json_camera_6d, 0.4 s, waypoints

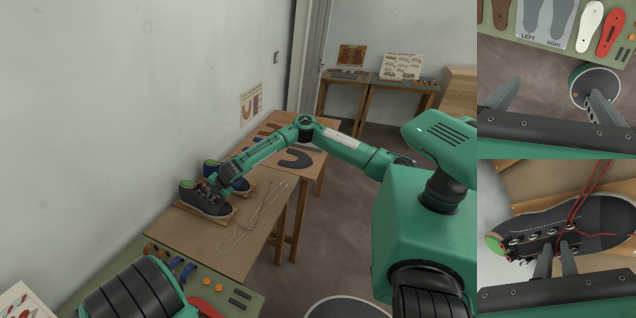R -125 169 1077, -47 58 66, 73 68 -8, 14. L -94 315 344, 2 84 54, 40 -50 76, 110. Base. Camera 817, -2 -84 -54
{"right": {"position": [-0.125, 0.169, 1.077], "rotation": [0.500, -0.443, 0.744, 0.728, 0.680, -0.084], "gripper": 0.014}, "left": {"position": [-0.094, 0.315, 0.344], "rotation": [-0.914, -0.203, 0.351, 0.405, -0.504, 0.763], "gripper": 0.110}, "base": [0.000, 0.000, 0.000]}

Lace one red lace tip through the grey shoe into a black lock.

{"right": {"position": [-0.120, 0.163, 1.066], "rotation": [0.475, -0.469, 0.744, 0.744, 0.665, -0.056], "gripper": 0.013}, "left": {"position": [-0.094, 0.316, 0.344], "rotation": [-0.914, -0.204, 0.351, 0.405, -0.503, 0.763], "gripper": 0.110}, "base": [0.000, 0.000, 0.000]}
